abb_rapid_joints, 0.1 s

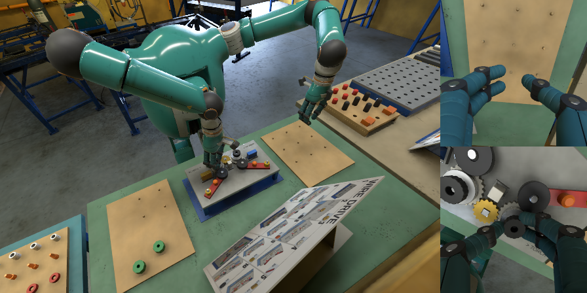R joints 126 39 -115 104 120 -55 124, 402 -42 105, -2 1 -100, 61 -79 -2, 17, tips 0 -19 144, 12 15 146, -12 16 147. L joints 97 84 -85 106 -76 83 134, 435 332 152, 0 1 -100, -5 100 1, 19, tips 0 19 145, 12 -18 147, -12 -18 147. Torso joints 485. Base. Camera 809 -193 650, -62 26 -74, 46 89 -7
T_ROB_R: MoveAbsJ [125.6,39.5,-115.2,104.3,120.1,-55.5,123.9], vmax, fine, tool0;
T_ROB_R: g_MoveTo 17.2;
T_ROB_R: Set_thumb [0.0,-18.9,144.5];
T_ROB_R: Set_index [11.5,14.5,145.6];
T_ROB_R: Set_middle [-11.5,16.3,146.5];
T_ROB_L: MoveAbsJ [96.8,84.0,-85.2,105.6,-76.3,83.3,133.8], vmax, fine, tool0;
T_ROB_L: g_MoveTo 19.3;
T_ROB_L: Set_thumb [0.0,18.7,145.3];
T_ROB_L: Set_index [11.5,-17.7,146.8];
T_ROB_L: Set_middle [-11.5,-17.8,147.1];
Set_torso [485.1];
Set_base [0.0,0.0,0.0];

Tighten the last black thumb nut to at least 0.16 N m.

T_ROB_R: MoveAbsJ [125.8,39.6,-115.3,104.7,120.1,-55.3,124.7], vmax, fine, tool0;
T_ROB_R: g_MoveTo 1.9;
T_ROB_R: Set_thumb [0.0,6.1,132.5];
T_ROB_R: Set_index [11.5,-3.3,138.3];
T_ROB_R: Set_middle [-11.5,-6.3,136.4];
T_ROB_L: MoveAbsJ [96.8,84.1,-85.2,105.7,-76.3,83.3,133.9], vmax, fine, tool0;
T_ROB_L: g_MoveTo 19.2;
T_ROB_L: Set_thumb [0.0,18.0,145.3];
T_ROB_L: Set_index [11.5,-17.0,146.8];
T_ROB_L: Set_middle [-11.5,-17.9,147.0];
Set_base [0.1,0.0,0.0];
